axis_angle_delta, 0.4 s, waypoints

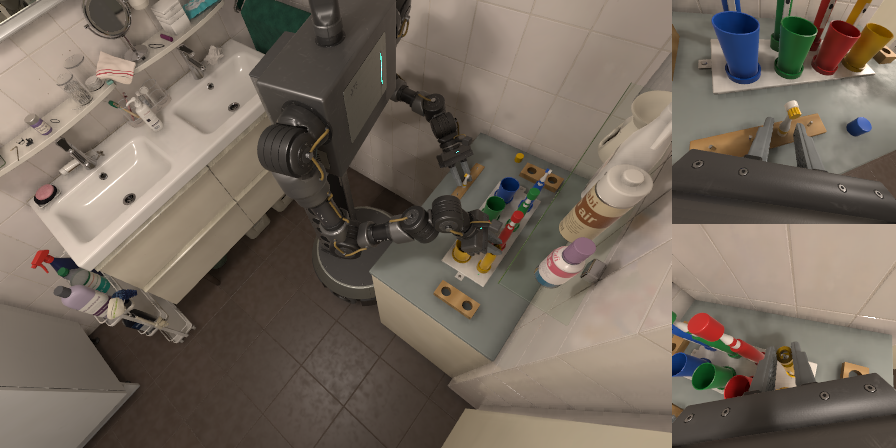R 558 -115 181, 69 19 -70, 26 -97 0, 21. L 398 165 34, 62 -48 -61, -61 -79 0, 29. Base. Camera 470 -590 1093, -34 34 -88, 87 47 -16

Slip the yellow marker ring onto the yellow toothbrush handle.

right position: -0.1 -0.1 -1.9; rotation: -0.38 -0.36 -0.85 0.3; gripper: 1.8
left position: 0.3 -0.4 -0.7
base: 0.0 0.0 0.0
